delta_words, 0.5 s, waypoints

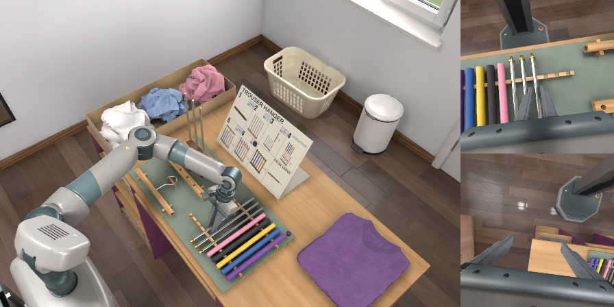R 119 1130 153, 0 100 0, -62 0 79, 128. L -70 1411 774, -27 94 -21, -62 0 78, 17. Base. Camera 1442, 0 78 63, 100 0 0

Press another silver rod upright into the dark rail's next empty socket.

R right 0 tipaway 0 L up 7 away 1 tipaway 0 close 17 B500500500
